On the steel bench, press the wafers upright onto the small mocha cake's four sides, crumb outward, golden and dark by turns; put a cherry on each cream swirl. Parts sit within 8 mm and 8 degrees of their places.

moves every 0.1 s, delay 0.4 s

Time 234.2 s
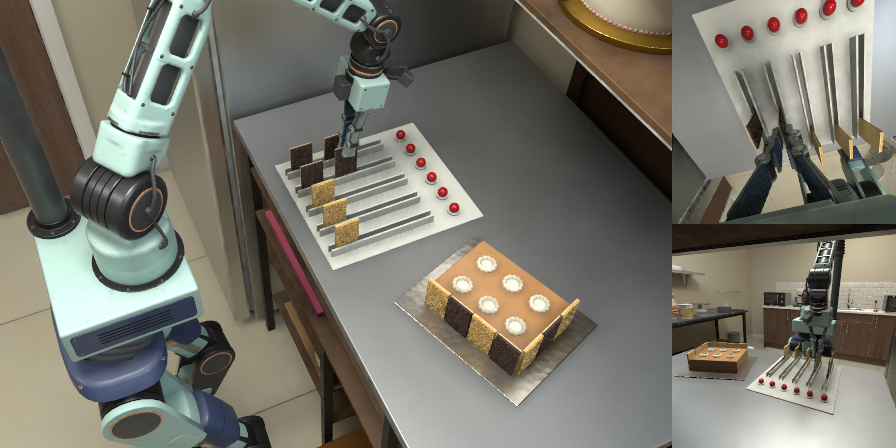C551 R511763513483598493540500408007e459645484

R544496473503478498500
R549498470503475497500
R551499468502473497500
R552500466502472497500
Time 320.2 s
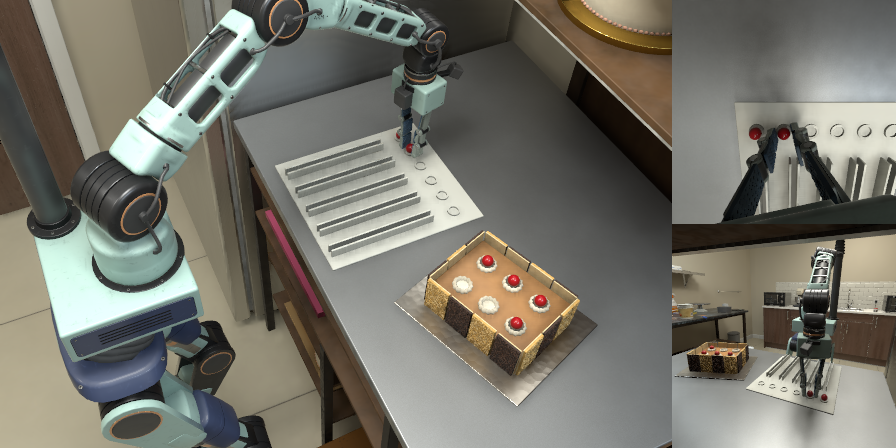C551 R545782533499600500563501422021e480671492

R500486498
R502482489500502500500
R505482477500505500500
R508482465500507500500
R510482458500508500500e498480484
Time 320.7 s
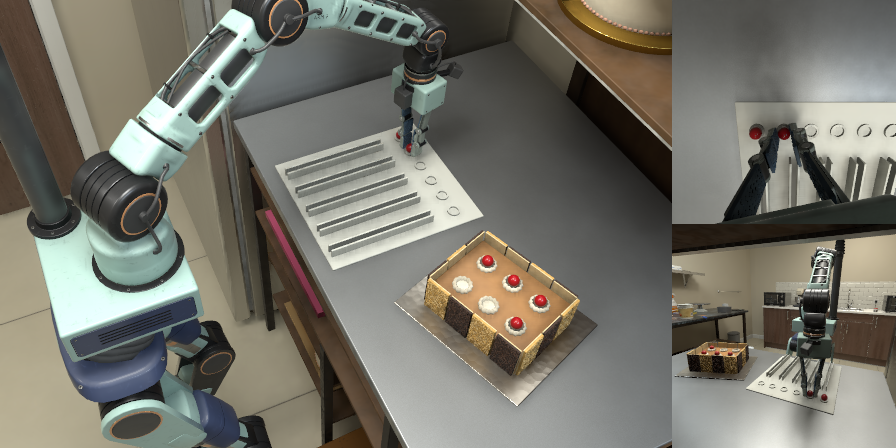C551 R545781533498600500563501422021e480671492

R512482452500509500500
R513483447499510500500
R513484442499511500500
R513484439500512500500
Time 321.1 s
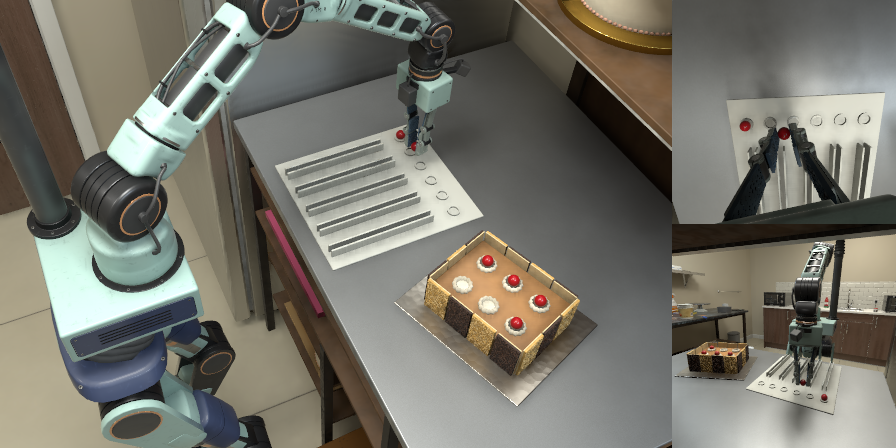C551 R547773524499600500558501419021e479664487

R514485439500513500500
R514487438499513500500
R513490439499513500500
R515491438499513500500
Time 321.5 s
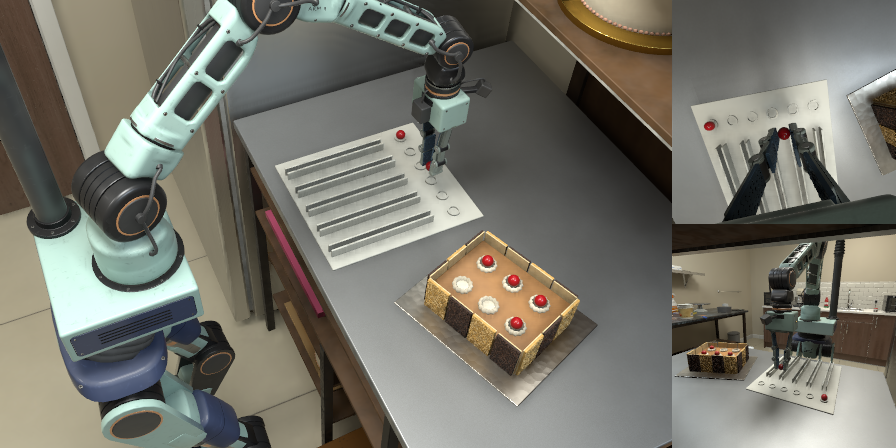C551 R553766502499600500545500411021e479655478

R515494438500513500500
R514497440500512500500e511503481
R513500439499512500500
R512503444499511500500
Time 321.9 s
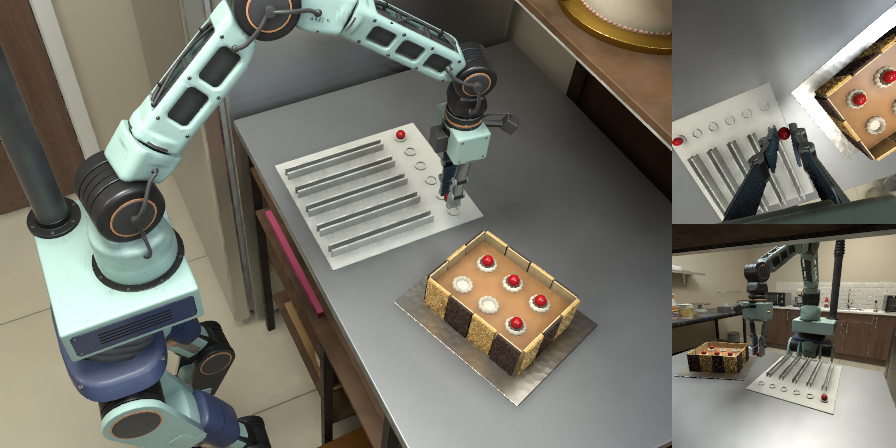C551 R559760476500600500527500404021e481650467

R512504448500510500500
R511505454500508499500
R508506463499507499500
R506505472499505500500
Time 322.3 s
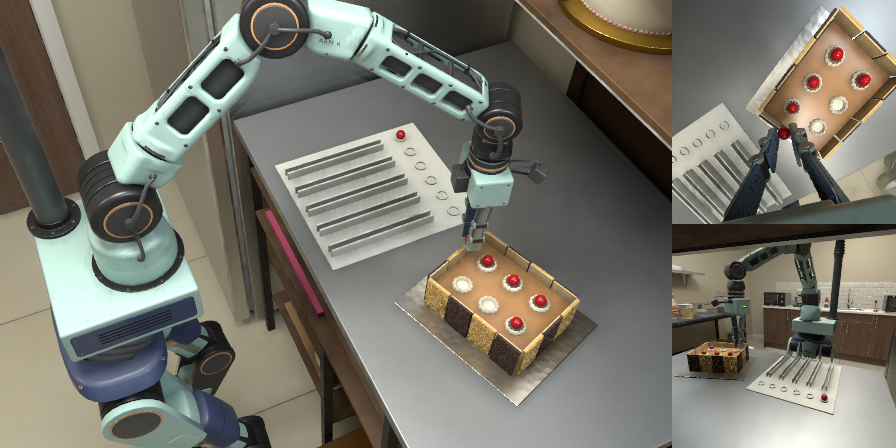C551 R565758449499600500509500400021e486651458

R503503484500503500500
hold
hold
hold
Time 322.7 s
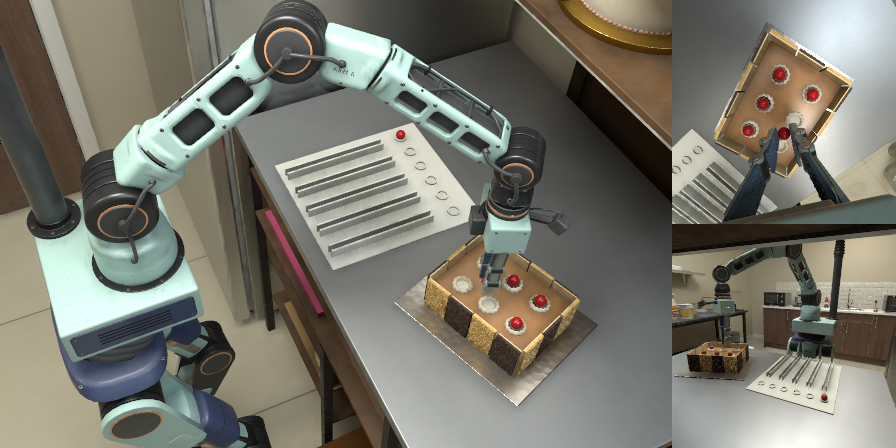C551 R569760430500600500496500400021e491654449

R501500500
hold
R500504500
R500510501
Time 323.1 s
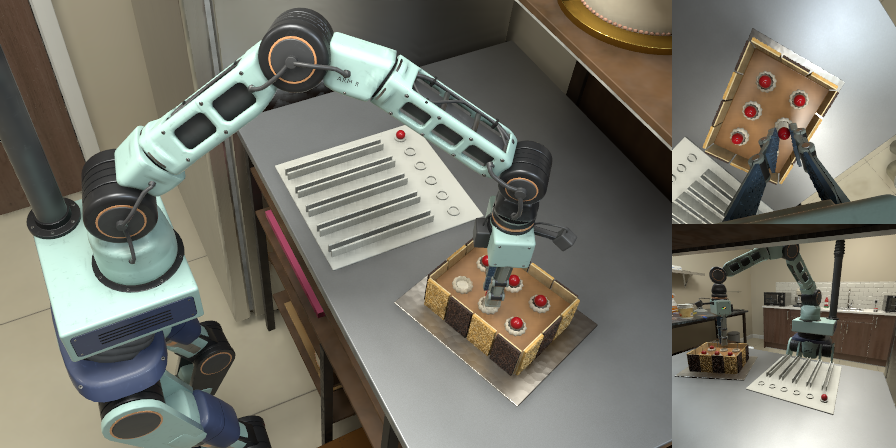C551 R570761425500600500493500400021e493656447

R500513501
R500510500
R500505499
hold
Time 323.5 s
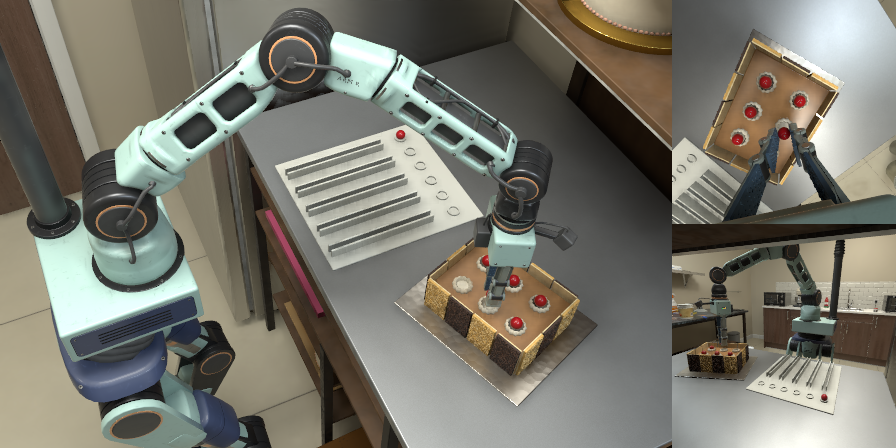C551 R570762425500600500493500400021e493656447

hold
hold
R500500500500500500510
hold
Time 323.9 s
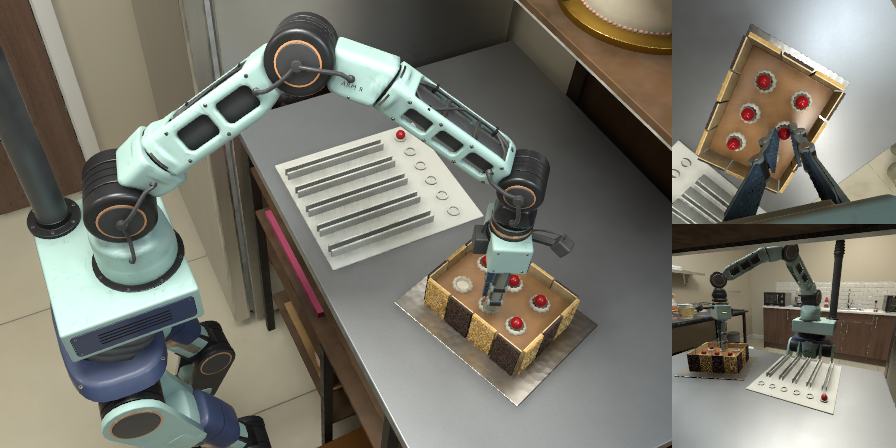C551 R570766426500600500493500400021e494657447

hold
hold
R500495500
R500487500
R498483508500499500500
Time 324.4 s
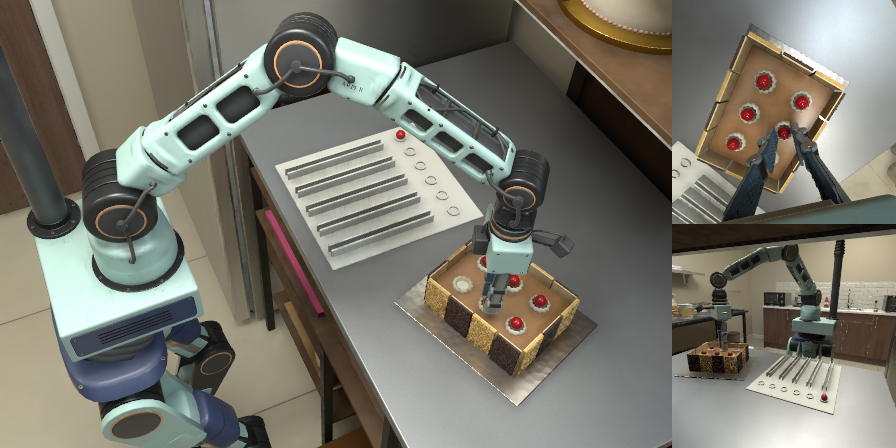C551 R570766426500600500493500400030e494657447

R494486522500497500500
R491491538500494500469
R488495549500492500500
R486498556500490500500e484492526
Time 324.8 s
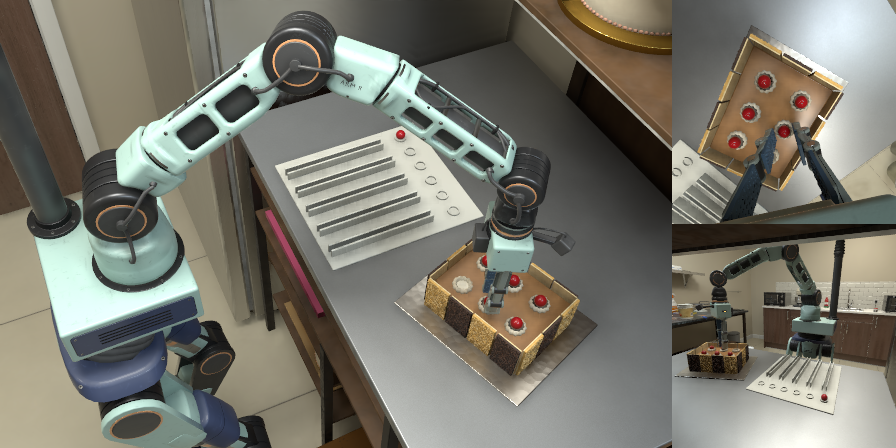C551 R570763426500600500493500400031e493656447

R485501559499489500500
R485503562499488500500
R485505563500487501500
R485507562500487501500
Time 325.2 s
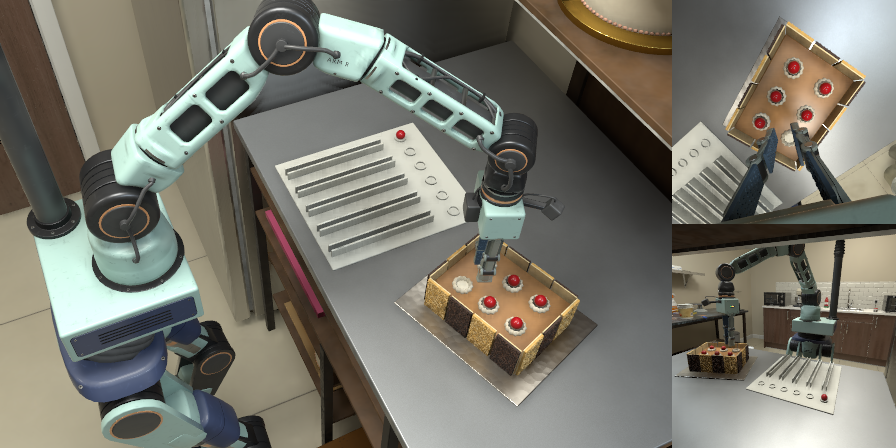C551 R567759437500600500499500400026e488652453

R485509562500486500500
R484510563501485500500
R485511561501486500500
R485512562501486500500
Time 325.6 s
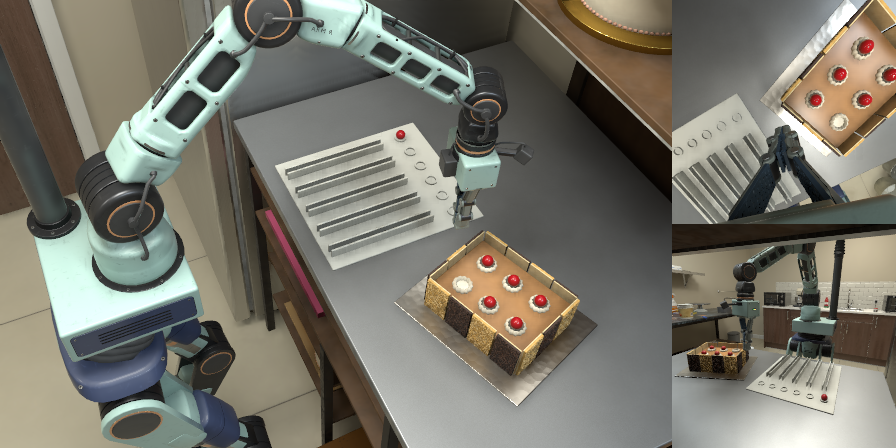C551 R560760466500600499519499402000e481650464

R485512561500486500500
R485512560500487500531
R485512561501488500500e496518527
R486512559501489500500
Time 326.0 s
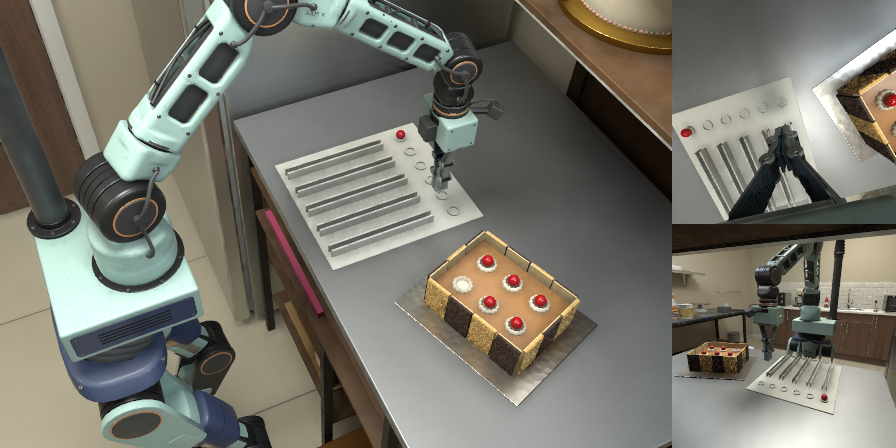C551 R553764493500600499539499408000e478652474

R486512557501490500500
R487511551501491500500
R490509541500493500500
R493506528501496500500
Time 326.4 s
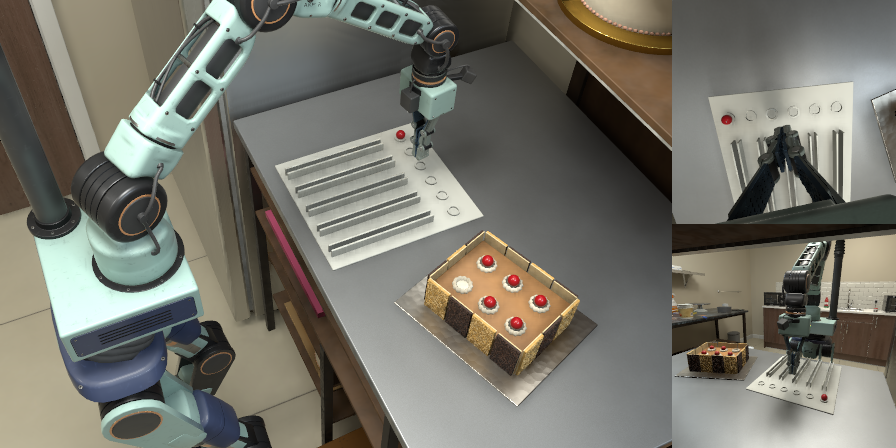C551 R547769519500600499556499417005e477659485

R497503513501498500500
hold
hold
R500500500
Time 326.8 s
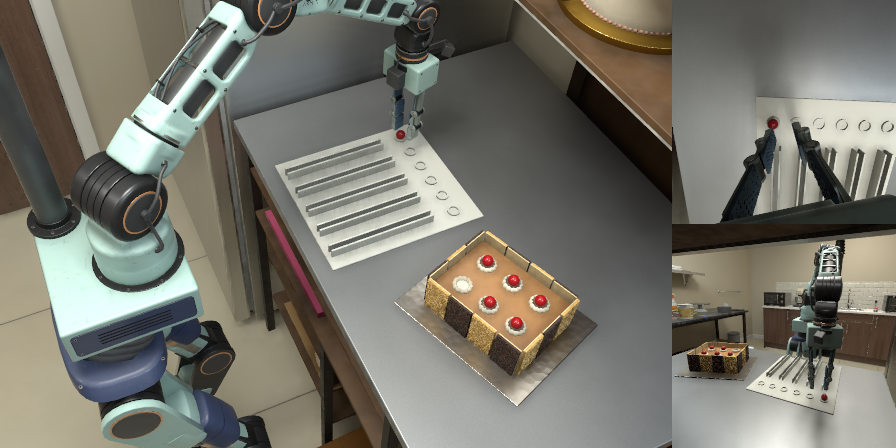C551 R542774540500600499567499426031e476669494

R500505500
R500515500500500501500
R500520499499500502500
R501515499
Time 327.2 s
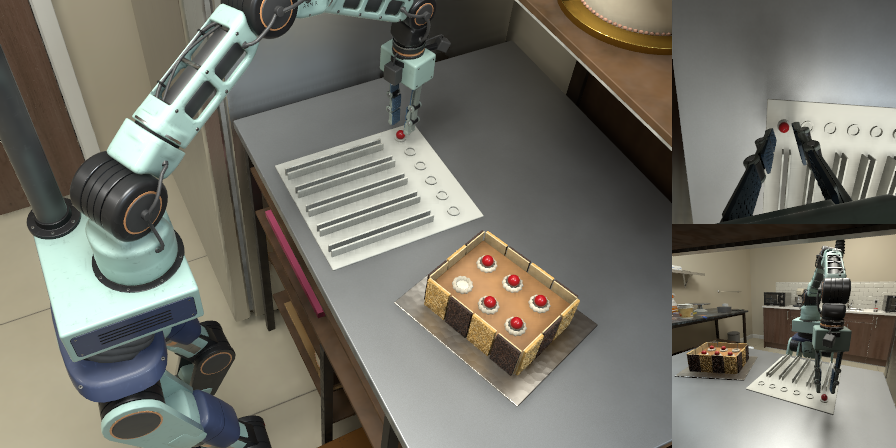C551 R541775544500600500568500427031e476670495

R501506500
R500502500
hold
hold
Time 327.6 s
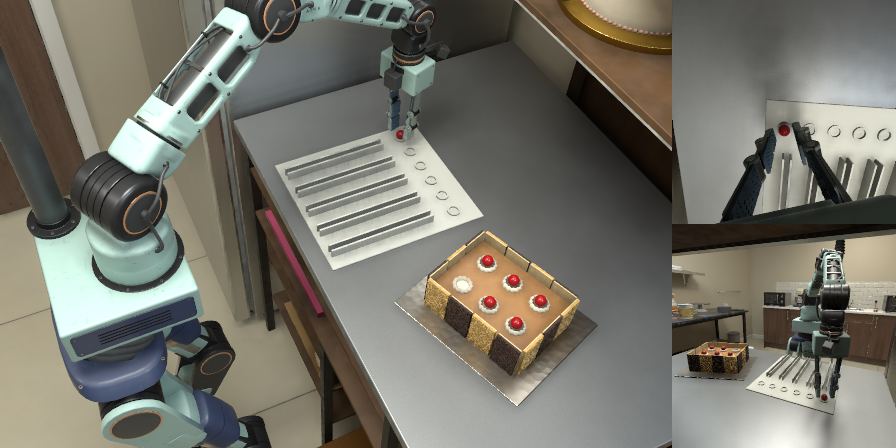C551 R541780544498600499568501427031e478673496

R500499500500500500489
hold
R500500500
hold
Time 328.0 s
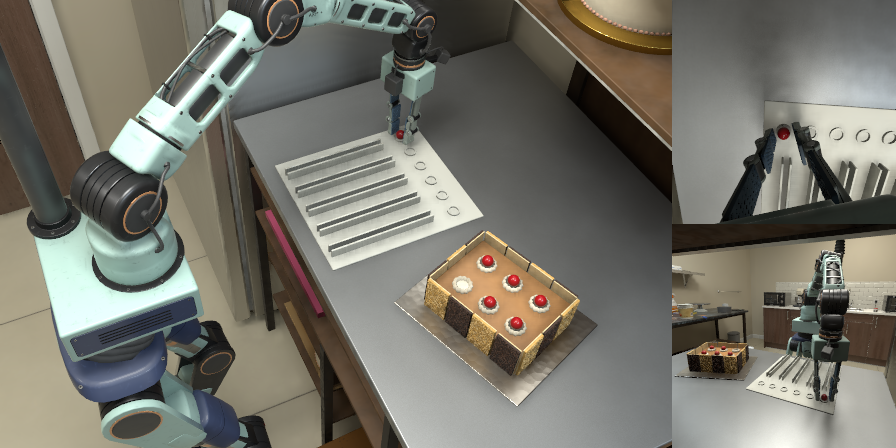C551 R541782544498600499568501427031e478675496

hold
hold
R500493500
R500486498
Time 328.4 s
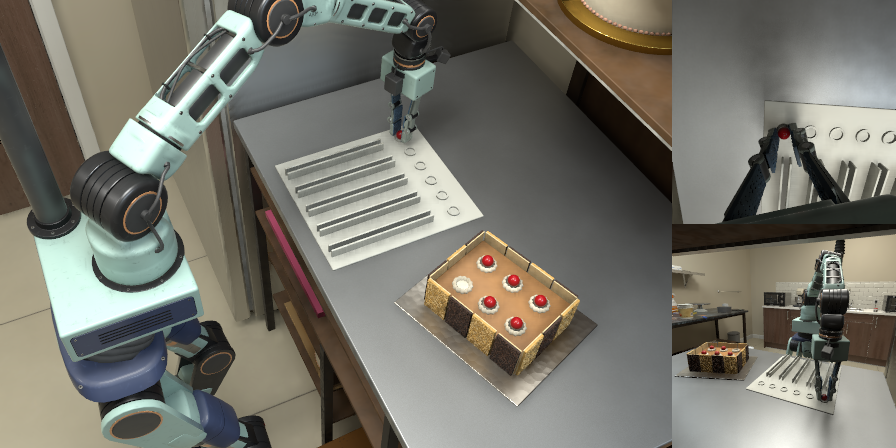C551 R541781544498600499568501427021e478674496

R502483489500502500500
R505484477500505500500
R507483466500507500500
R508482458500508500500
R509483451500509500500
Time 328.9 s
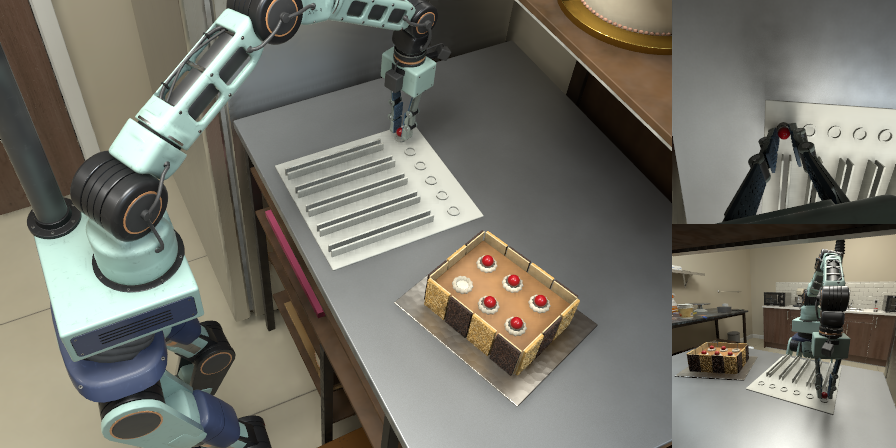C551 R541779543498600499568501427020e478673496

R510484446500510500500
R511484442500511500500e497478478
R511485440499512500500
R511486440499512500500
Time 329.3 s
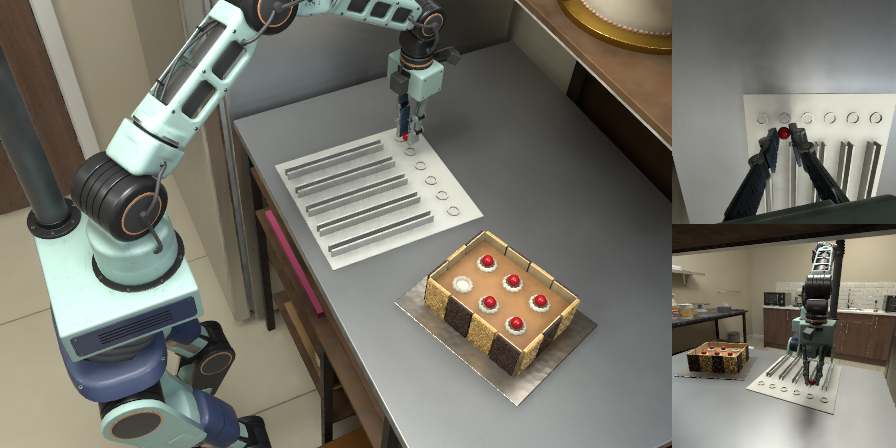C551 R543771530499600500561501421020e477663489

R511487439499513500500
R511489438500513500500
R512490437500513500500
R512492438499512500500
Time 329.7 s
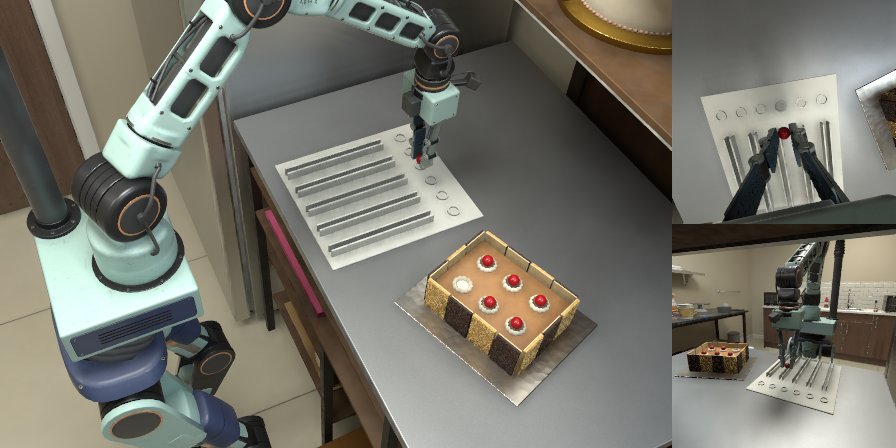C551 R548764505499600500547501412020e476653479

R511494439499512500500
R510496441499512500500
R509499444500511500500
R508503450500510499500
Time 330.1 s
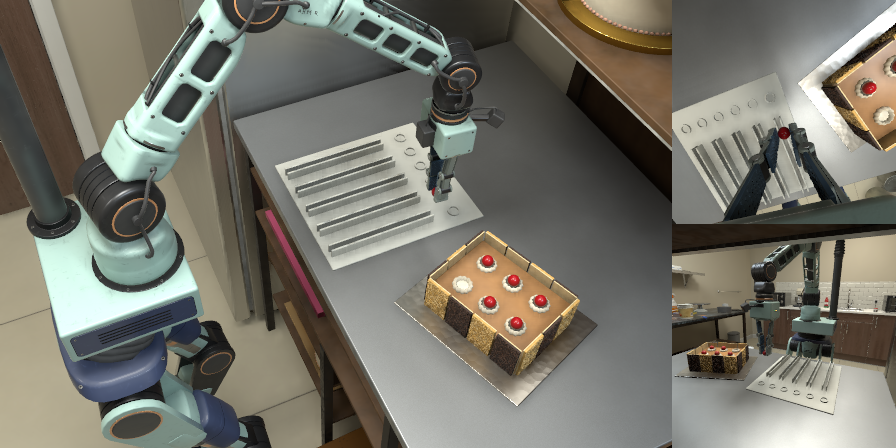C551 R553759479499600501529501404020e477647467

R507506455499509499500
R506507465499507500500
R505507473499505500500e509507495
R502505485
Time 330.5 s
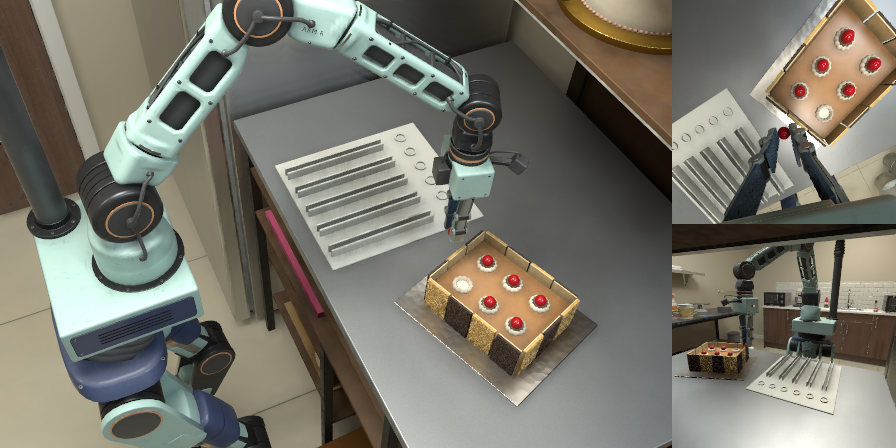C551 R557757454500600501512501401020e480646458

hold
R500500500500500500500
hold
hold
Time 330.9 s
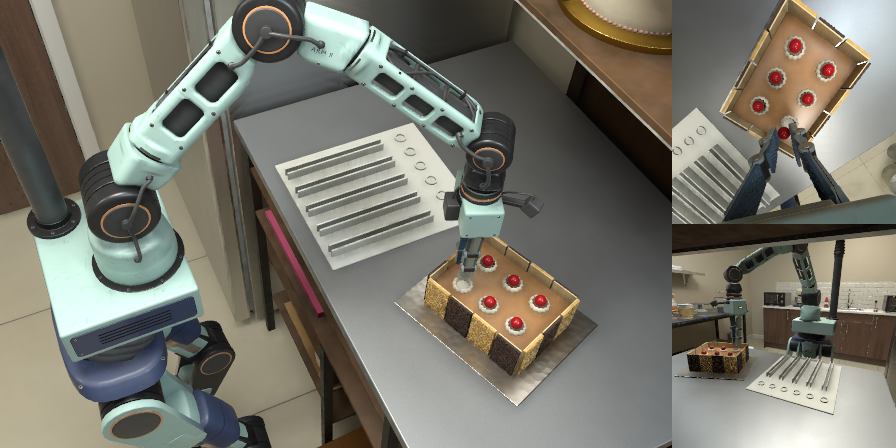C551 R560760439500600500502500400020e484648453

R500504501
R500511500
R500513500
R500510500
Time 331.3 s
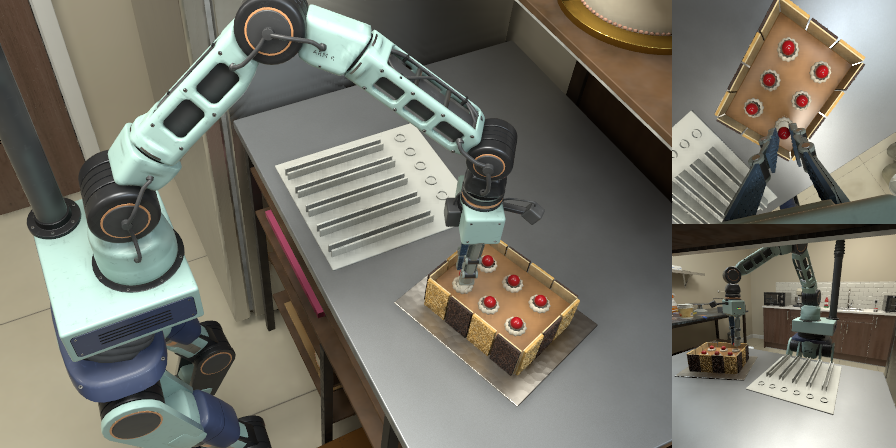C551 R560761436500600500501500400020e485649453

R500505500
hold
hold
R500500500500500500510
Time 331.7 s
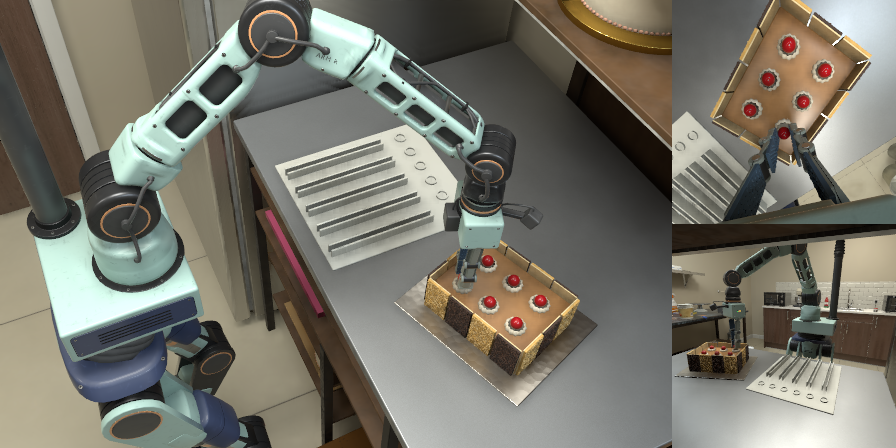C551 R560764436500600500501500400020e486650453

hold
hold
hold
hold
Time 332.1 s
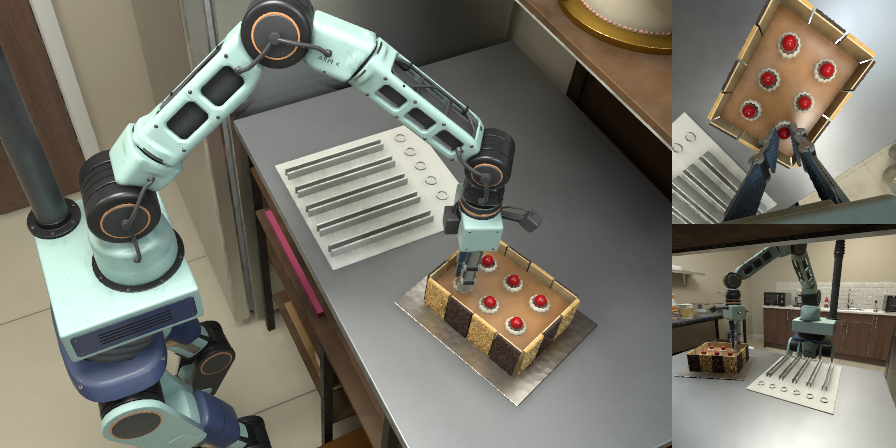C551 R560766436500600500501500400020e486650453

R500494500
R500486500500500500530
R495478502
R487474506500499500500
R479472511500498500500
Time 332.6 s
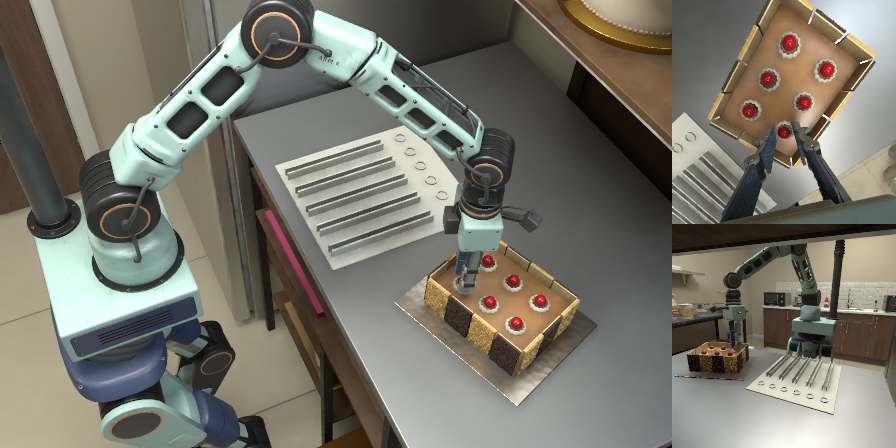C551 R560766436500600500501500400030e486650453

R475471513500497500500
R473472514500496501500
R473474514500496501500
R475478513500497501500
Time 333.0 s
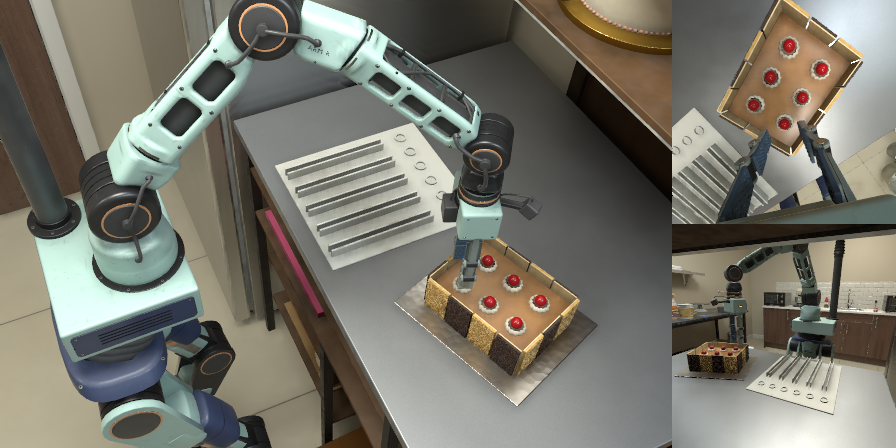C551 R558757437500600500501500400056e481646453

R478481512500497500500
R486488508
R494495503
hold
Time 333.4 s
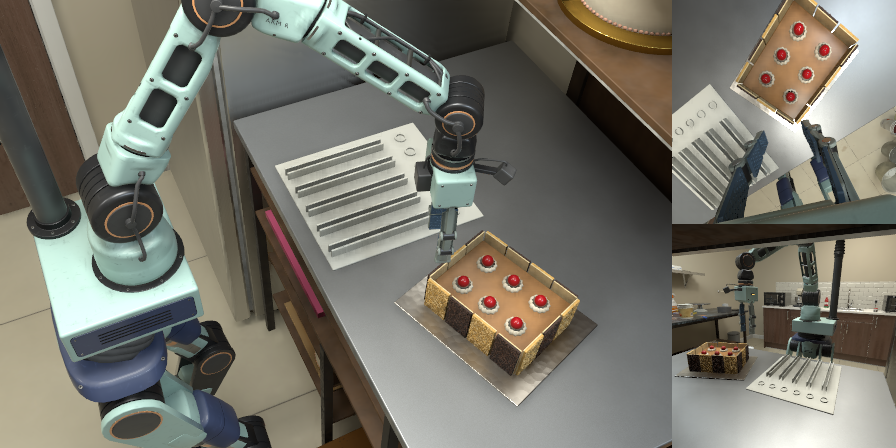C551 R546745443500600500507500400060e468636453

hold
hold
hold
hold
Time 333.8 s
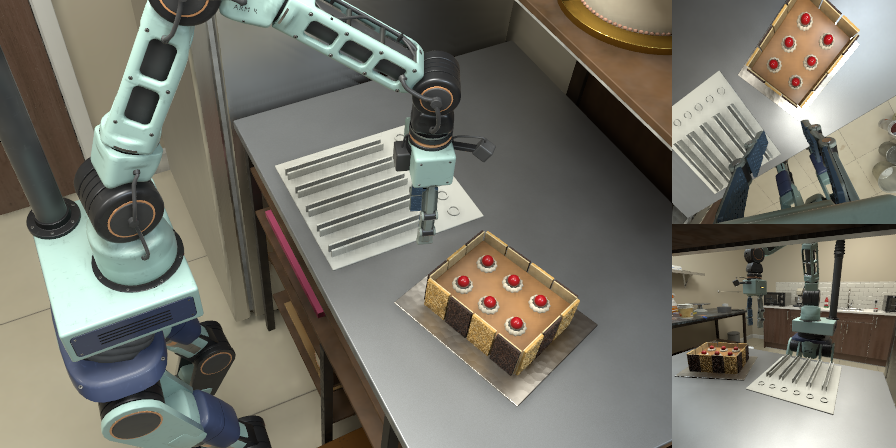C551 R540740447501600500509500400060e460632451

hold
hold
hold
hold
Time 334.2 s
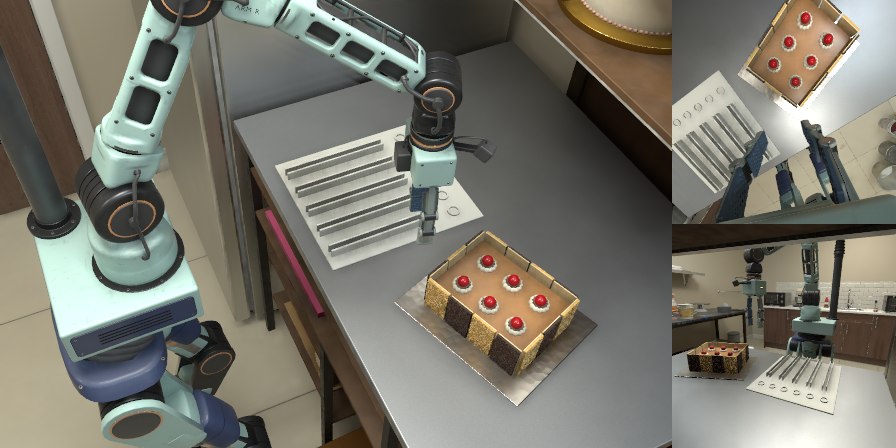C551 R540740447500600500509500400060e460632451

hold
hold
hold
hold
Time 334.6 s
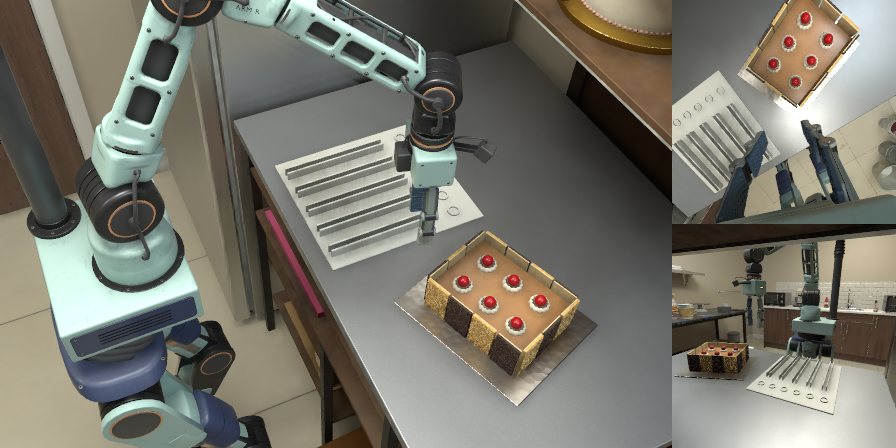C551 R540740447500600500509500400060e460632451

done
